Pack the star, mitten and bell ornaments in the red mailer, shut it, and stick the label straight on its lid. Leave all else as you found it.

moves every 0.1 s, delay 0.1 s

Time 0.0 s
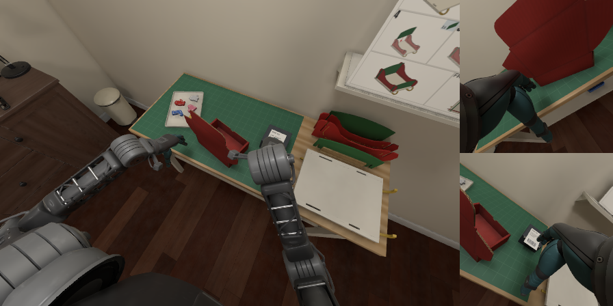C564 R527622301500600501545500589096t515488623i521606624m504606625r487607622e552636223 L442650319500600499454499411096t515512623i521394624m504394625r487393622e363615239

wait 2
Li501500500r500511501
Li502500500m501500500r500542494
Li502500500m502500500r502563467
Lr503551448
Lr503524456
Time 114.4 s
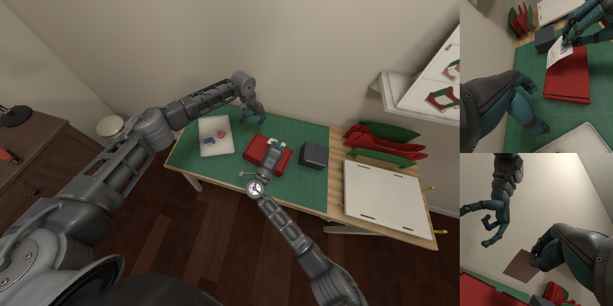C564 R546649329546545576523411539000t515539624i524551625m506553625r490541562e572638208 L523654363474597495404474490080t515501624i524406626m506406625r490460567e443594310

hold
R500500500
hold
R500501500 L501500500
R499508500501501502500 L504502497
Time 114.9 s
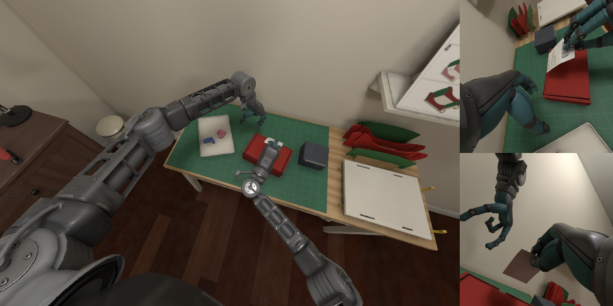C564 R544649330547545576524411539000t515539624i524551625m506553625r490541562e570639210 L523654363475597495404474490080t515501624i524406626m506406625r490460567e443594310

R497516499503502504500t501502500 L508505493
R496521498503502505500 L512508489
R497521497502501504500 L514509488
R498521496 L517511486
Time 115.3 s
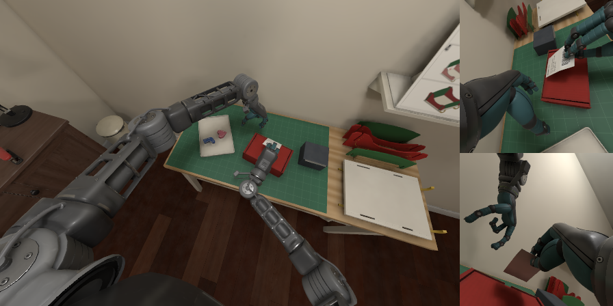C564 R543655330546545576529411535000t515539624i524551625m506553625r490541562e566640210 L527655360474597495404474490080t515501624i524406626m506406625r490460567e445595310

R498520495 L519514484
R497520494 L517516482
R496519494 L514516482
R496520495 L510515484e502505497
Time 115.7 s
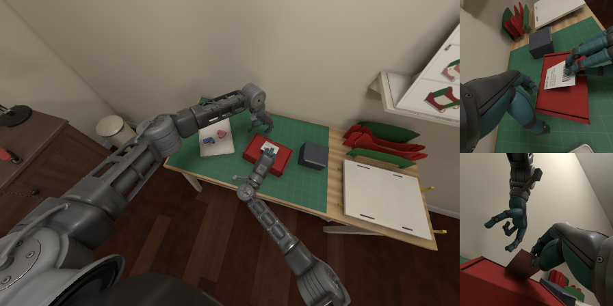C564 R542664328546545577530411535000t515539624i524551625m506553625r490541562e563641210 L534661354474596495404474490080t515501624i524406626m506406625r490460567e449598308

R497518496 L507514486
R499511497 L505511490
L503508492
L502504496
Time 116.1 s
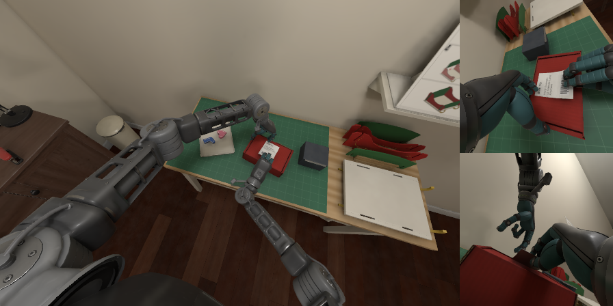C564 R541671326546545577530411535000t515539624i524551625m506553625r490541562e561642209 L537667348474596495404474490080t515501624i524406626m506406625r490460567e450601306

R500500501
hold
hold
L499501499
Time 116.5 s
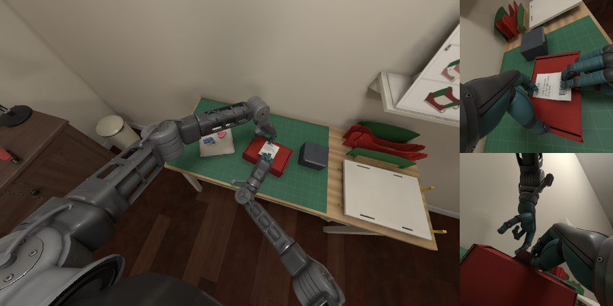C564 R541671326546546577530411535000t515539624i524551625m506553625r490541562e561642209 L538668347474597495404474489080t515501624i524406626m506406625r490460567e450601306

L499508497
L498515494
L499516494
L499511496
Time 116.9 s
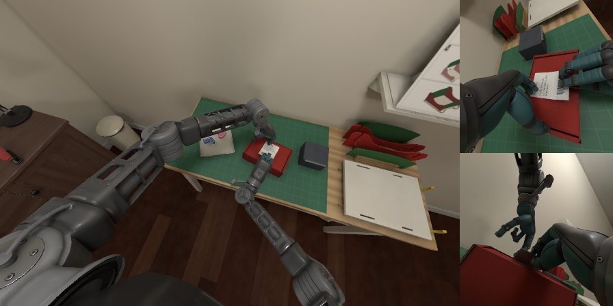C564 R541671326546546577530411535000t515539624i524551625m506553625r490541562e561642209 L537671345474597495404474489080t515501624i524406626m506406625r490460567e449603306

hold
L497508496i500496499m500499500
L497507497500500502500
L497507497i501495499
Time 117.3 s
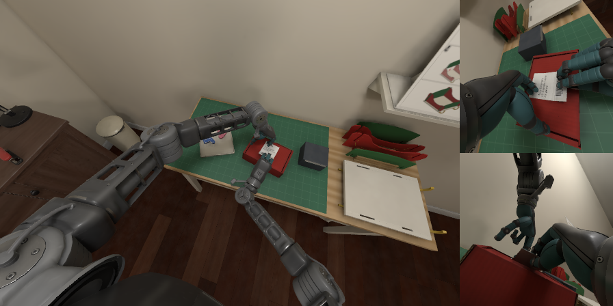C564 R541671326546545577530411535000t515539624i524551625m506553625r490541562e561642209 L538672345477597495403476489079t515501624i523408626m506406625r490460567e448604305

hold
Li501494500m500499501
hold
Li501493500m500498501
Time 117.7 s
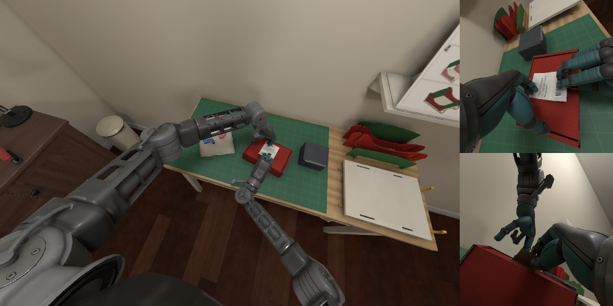C564 R541671326546545577530411535000t515539624i524551625m506553625r490541562e561642209 L538672345477597495403476489079t515501624i523408625m506406625r490460567e448604305

R500500499500500501500
R500500499498500502500t500501500m500499500 Li502492498
R500500499495500503500t500499500i500501500m500501500 L498506497i502492498
R501499500493500504500t500497500i500504500m500503500 Li502492498
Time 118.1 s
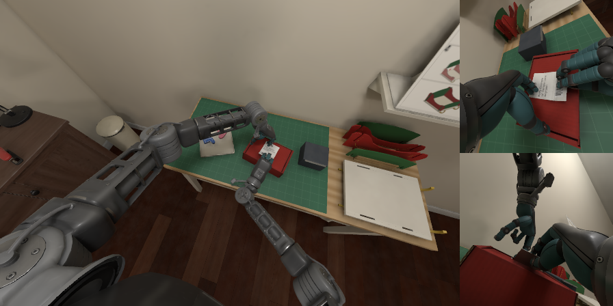C564 R541671326545548576532413537000t515539624i524551625m506553625r490541562e561642209 L538672345477597495403477489080t515501624i524406626m506405625r490460567e448604305

R501498500492500505500t500494500i500506500m500506500 Li501495499
R501497501491500506500t500492500i500509500m500507500r500500502 Lm501498500
R501497501491500506500t500492500r500500503e505499499 Li500498500
R501497501490500506500
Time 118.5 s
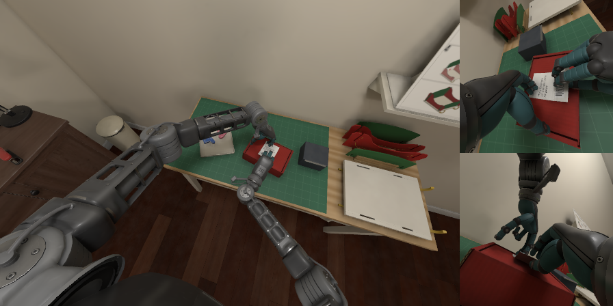C564 R541670327540560569538420547012t515532624i524559625m506559625r490541563e562643207 L538672345477597496403476489082t515501624i525402625m506406625r490460567e448604305

R501497501490500506500t501497500 Li499499500
R501499500490500506500r500500501 Li499499500
R500500500490500506500 Li499500500
R500500500491500506500
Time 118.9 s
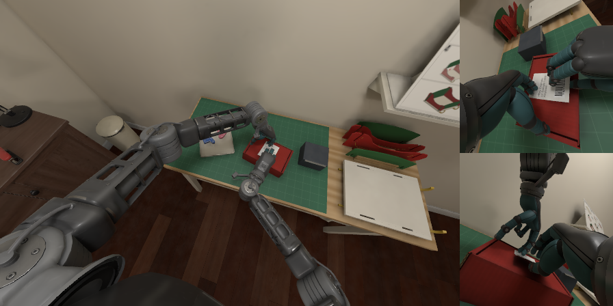C564 R542670327535573559545432558017t515529624i524561625m506561625r490541566e563642207 L538672345477597495403476489082t515501624i524403625m506405625r490460567e448604305

R499499499492500505500t501500500 Li500501500
R499499498493500504500t500503500
R498500497495500503500t500504500 Li500502500
R497499495t499503500 Li500502501
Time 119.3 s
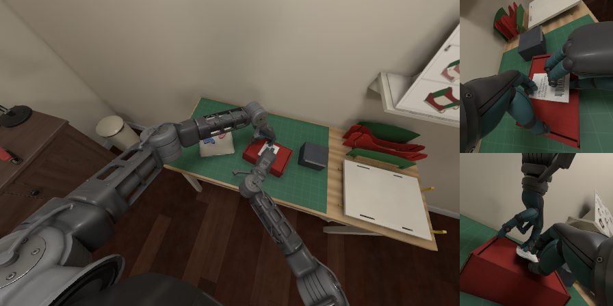C564 R541670327530581551549442565016t516530624i524561625m506561625r490541566e563642208 L538672345477597495403476489082t515501624i524403625m506405625r490460567e448604305

R496499492 L497506498i499503501
R494498489
R493498488501500499500 L497507498
R495499492e502501497 Li500503501
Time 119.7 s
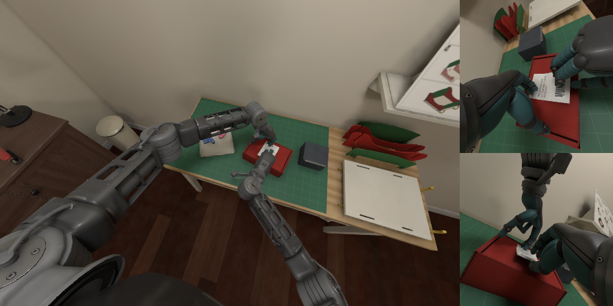C564 R539669323529582550549443565014t515532624i524561625m506561625r490541566e563643206 L538672345477597495403477489082t515501624i523404625m507405625r490460567e448604305

R498500496e502499500 Li500503501
R500500499e501499501 L496507499
Li500503500
Li500503500
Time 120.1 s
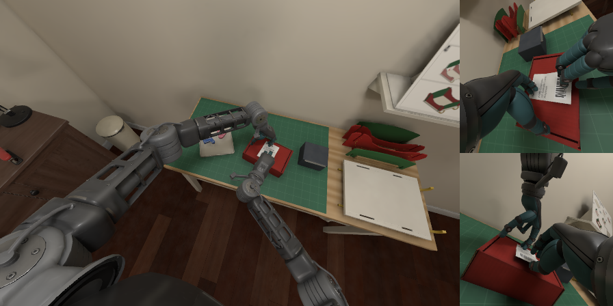C564 R539669322530581551549442565014t515532624i524561625m506561625r490541566e564643205 L538672345477597495403477489081t515501624i524405626m507405625r490460567e448604305

Lm500500501
hold
R499501498 Li500504501
hold
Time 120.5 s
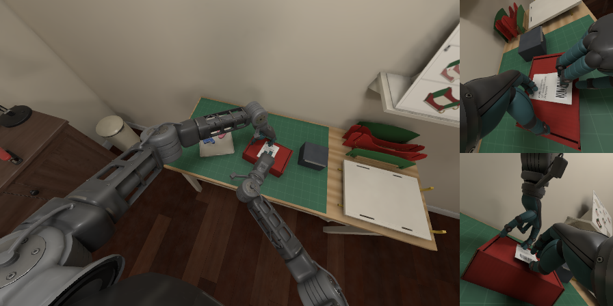C564 R539669322530581550549442565014t515532624i524561625m506561625r490541566e564643205 L538672345477597495403477489081t515501624i524405625m507405625r490460567e448604305

Lm499500500
Li500503500
hold
R501496502501500499500
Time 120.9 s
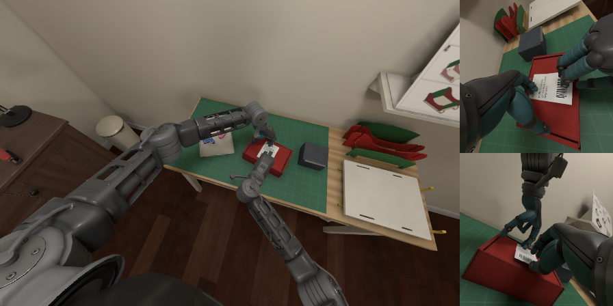C564 R539669322530581550549442565014t515532624i524561625m506561625r490541566e564643205 L538672345477597495403477489081t515501624i524405625m506405625r490460567e448604305

R506489506501499498500
R513489512502498497500
R520496517503498495500
R523505520503497495500
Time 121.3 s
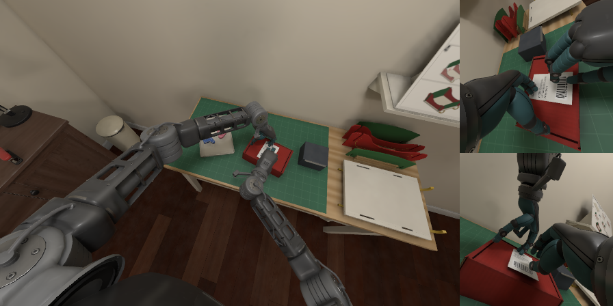C564 R543665326532579553545438564014t515532624i524561625m506561625r490541566e565642206 L538672345477597495403477489081t515501624i523405625m506405625r490460567e448604305

R522511519503497495500 Lm500500501
R517514515502498496500
R508515509501499498500e502496507
R502511503
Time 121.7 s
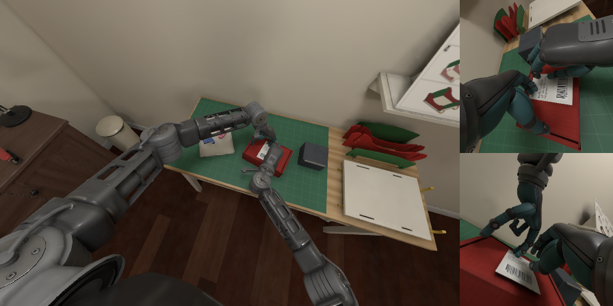C564 R551670334535575557539433564014t515532624i524561625m506561625r490541566e568640210 L538672345477597495403477489081t515501624i524406625m506405625r490460567e448604305

R500506500
hold
hold
R499501499
R499502499
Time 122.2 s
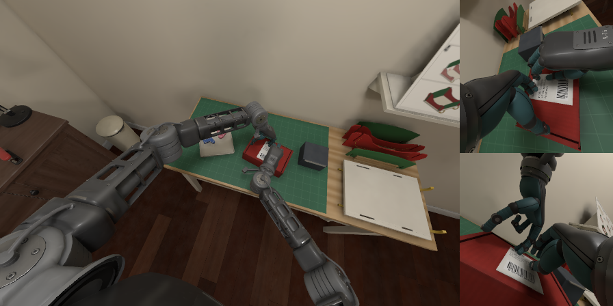C564 R552672334535574557539433563013t515533624i524561625m506561625r490541566e568639211 L538672345477597496403477489080t515501624i524406625m506405625r490460567e448604305

hold
R499503499
R499504499t500498501
hold
Rt501496501 Li501502501
R497503497t501494501
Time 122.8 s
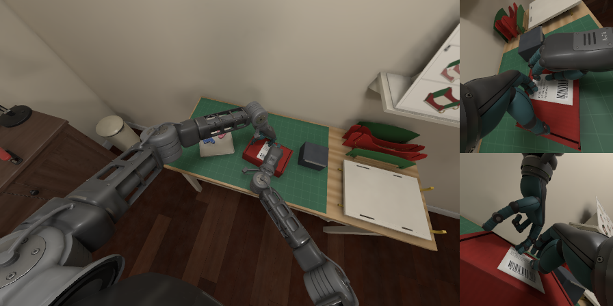C564 R552673334535574557539433563010t515536624i524561625m506561625r490541566e568639211 L538672345477597496403477489080t515501624i524406625m506405625r490460567e448604305

R494504494
R490504491t500493502 L495508498i500501500
R488503490t500491502
R488504490t500490503 Lm499499500
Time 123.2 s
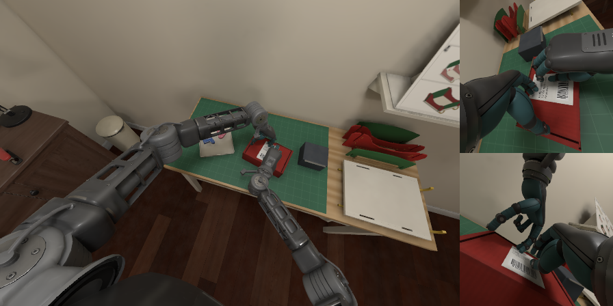C564 R549673332535574557539433563009t515537623i524561625m506561625r490541566e567640210 L538672345477597495403477489080t515501624i524407626m507406626r490460567e448604305

R489504489t500489503
R489504489t500488503 Li499500500
R489504489t500487502
R489505490t500486502
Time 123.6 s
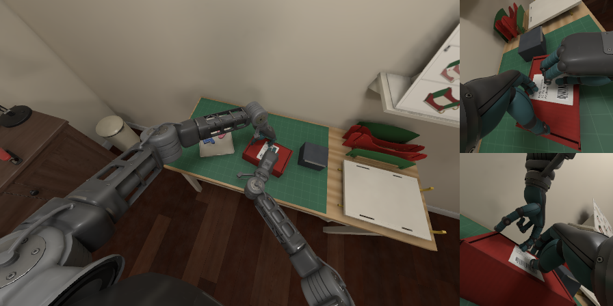C564 R545673329535574557539433563009t515537624i524561625m506561625r490541566e566641208 L538672345477597495403477489080t515501624i524407626m506406625r490460567e448604305

R489505489t500485503 Li500499500
R490505491t500484503
R494505494
Rt499482503
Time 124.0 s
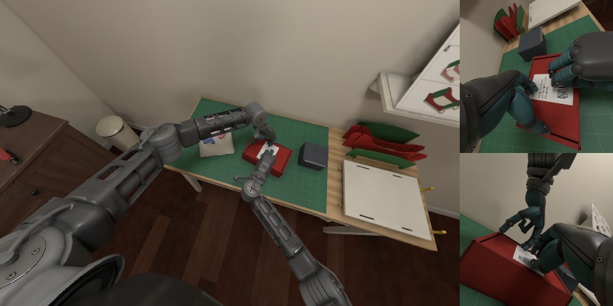C564 R542673326535574558539433563009t515537623i524561625m506561625r490541566e565642206 L538672344477597495403477489080t515501624i524406626m506406625r490460567e448604305

Rt500481503 Lm500498500
hold
R498499496t500467501i500512500m500513500 L495507498i500498499
R498488496t501451497i500522500m500522500
R502478493t501445494i499522501m500520501
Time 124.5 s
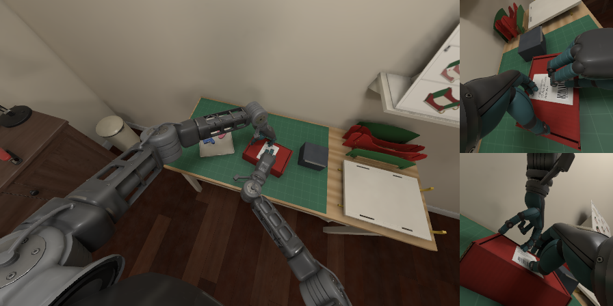C564 R542671326535574558539433563025t516527624i524567625m506568625r490541566e565642205 L538672344477597495403477489081t515501624i524406625m506405625r490460567e448604305

R511471486t501455492i500517500m500517500
R521470478t501477494e527496482 L496500498
R528469474t500510503e532493477 L497488499i499500501
R531472473t499520506e531492474 L492474505m500501501
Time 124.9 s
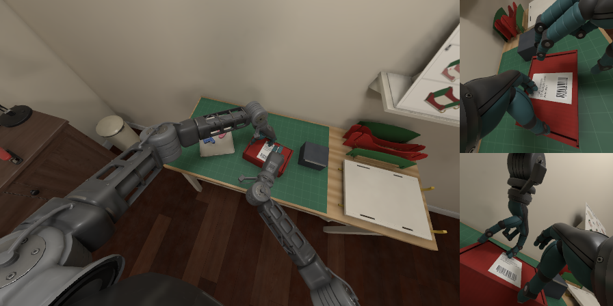C564 R548658319535574557539433563094t517479619i524589626m506588625r490541566e572641201 L537671344476597495404475489082t515501624i524404625m506403625r490460567e448604306

R530474473t497519505e529490473 L484465516m500502500
R526477477t498514502 L473466525i500501500
R519482482t499508500 L467470529
R512490489 L465473531
